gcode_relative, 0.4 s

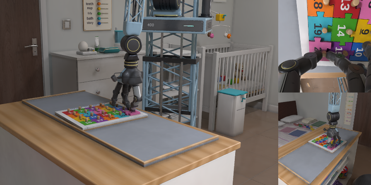R 563 -34 56, 0 0 -100, -59 -81 0, 6, tips 0 -17 175, 30 94 177, 0 12 178, -30 94 176. Base. Camera 1973 451 480, -93 -29 -24, -30 95 1

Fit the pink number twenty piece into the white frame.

G91 G1 X0.5 Y0.0 Z-5.9 A0.0 B0.0 C0.0 S0.0
